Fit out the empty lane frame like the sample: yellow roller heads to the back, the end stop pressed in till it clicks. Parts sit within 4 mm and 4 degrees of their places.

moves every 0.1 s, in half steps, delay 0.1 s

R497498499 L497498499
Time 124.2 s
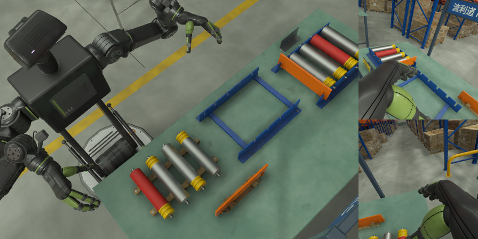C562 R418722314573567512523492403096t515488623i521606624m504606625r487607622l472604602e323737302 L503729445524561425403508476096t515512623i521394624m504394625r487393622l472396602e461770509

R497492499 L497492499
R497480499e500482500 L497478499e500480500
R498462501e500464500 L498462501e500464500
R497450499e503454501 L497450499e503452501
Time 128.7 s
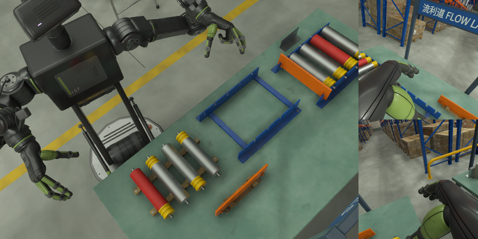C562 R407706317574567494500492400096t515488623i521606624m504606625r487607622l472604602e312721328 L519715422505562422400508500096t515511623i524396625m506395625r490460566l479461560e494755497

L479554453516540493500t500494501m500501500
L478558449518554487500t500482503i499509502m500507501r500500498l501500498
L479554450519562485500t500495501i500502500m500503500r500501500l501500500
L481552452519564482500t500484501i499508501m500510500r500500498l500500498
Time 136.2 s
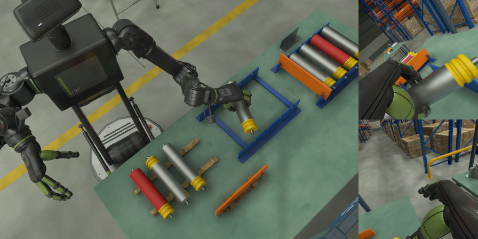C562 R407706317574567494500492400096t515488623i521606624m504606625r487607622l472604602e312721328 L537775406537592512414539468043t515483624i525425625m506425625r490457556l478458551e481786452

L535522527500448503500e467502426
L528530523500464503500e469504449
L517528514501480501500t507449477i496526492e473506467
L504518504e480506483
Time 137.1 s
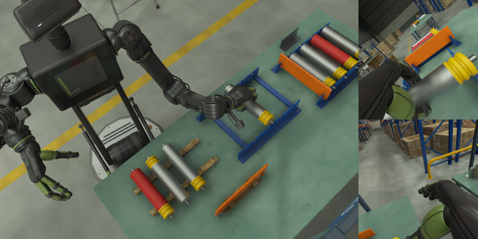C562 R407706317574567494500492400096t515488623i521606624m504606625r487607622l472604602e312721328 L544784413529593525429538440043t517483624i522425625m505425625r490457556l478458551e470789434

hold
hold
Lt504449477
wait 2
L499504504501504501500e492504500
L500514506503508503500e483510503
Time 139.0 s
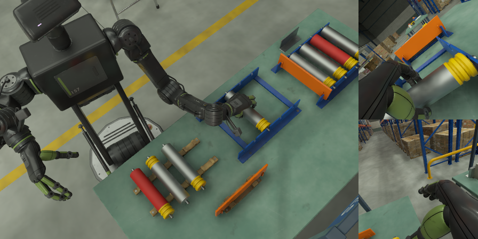C562 R407706317574567494500492400096t515488623i521606624m504606625r487607622l472604602e312721328 L544799413528593525426538444050t515486624i522421625m505422625r490457556l478458551e464794438

Lt500503500i501498500m501498500r500502507l501502506
Lt500498500l500501503
L500500503t500497500r500500503l500500503
L501500504r500500502l500500502
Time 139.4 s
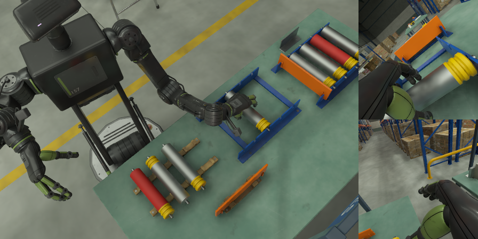C562 R407706317574567494500492400096t515488623i521606624m504606625r487607622l472604602e312721328 L544799413528593525426537444063t515493624i523415625m506415625r490459563l478461556e463794438

Lr500500502l501501502
Ll501500501
Lr500500502l501500501
hold
L497492500
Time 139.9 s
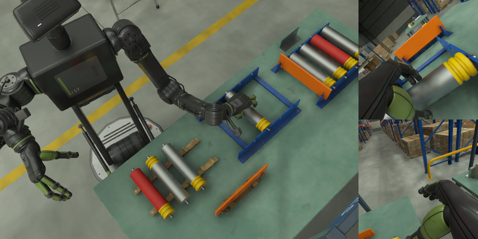C562 R407706317574567494500492400096t515488623i521606624m504606625r487607622l472604602e312721328 L545799413528593525426537444060t515491624i523416625m506416625r490459566l479461559e464794438

L494484497
L489466494
L483446489
L469432477500510500500
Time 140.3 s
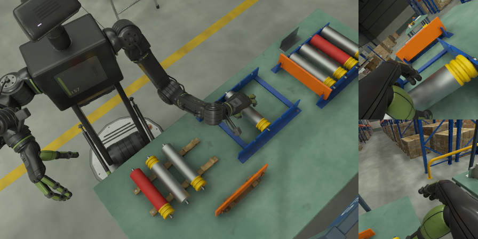C562 R407706317574567494500492400096t515488623i521606624m504606625r487607622l472604602e312721328 L544796413528593525426538444060t515491624i523416625m506416625r490459566l479461559e464793437

L452428466503526500500
L442440459506544503500
L441462457508560503500e489514523
L444482460508570500500e486522542
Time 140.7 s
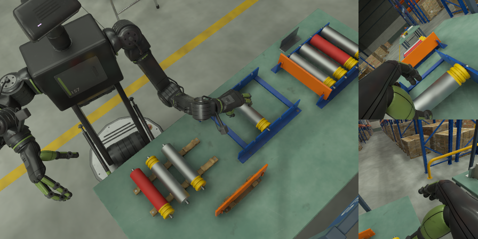C562 R407706317574567494500492400096t515488623i521606624m504606625r487607622l472604602e312721328 L533781404532592520415538464060t515491624i523416625m506416625r490459566l479461559e463794436

L448492464508572500500e485522551
L451494467508572500500e490518552
L451496467510574499500e495512555
L451498464510574499500e501508555
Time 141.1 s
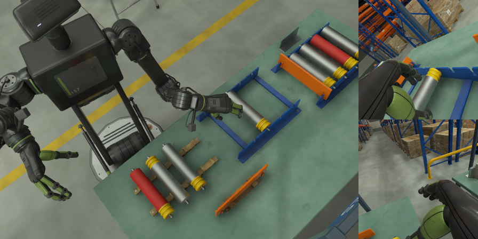C562 R407706317574567494500492400096t515488623i521606624m504606625r487607622l472604602e312721328 L524779396539592509408539509060t515491624i523416625m506416625r490459566l479461559e461797444

L451500464508574500500e509502552
L452500466508574500500e517498551
L452500466509574497500e525492548
L454498464509572497500m500499500
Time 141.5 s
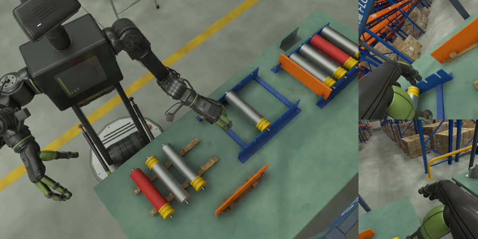C562 R407706317574567494500492400096t515488623i521606624m504606625r487607622l472604602e312721328 L513779387540591493427536558060t515491624i523416625m506416625r490459566l479461559e462798455

R500498503 L454498464511572497500
L455500466511574497500
L455500466510574496500
L455498463510572493500
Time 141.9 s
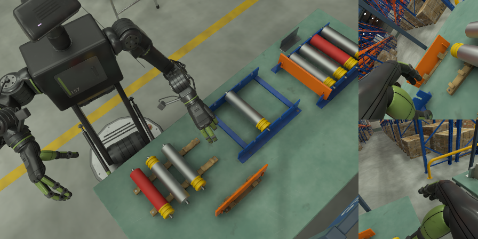C562 R407706317574567494500492400096t515488623i521606624m504606625r487607622l472604602e312721328 L501779377534591479476530592061t515491624i523416626m506415625r490459566l479461559e473792464

L455498463511572492500
L455498463511572492500
L456500464510572490500e540468472
L454502461509572489500e531472458
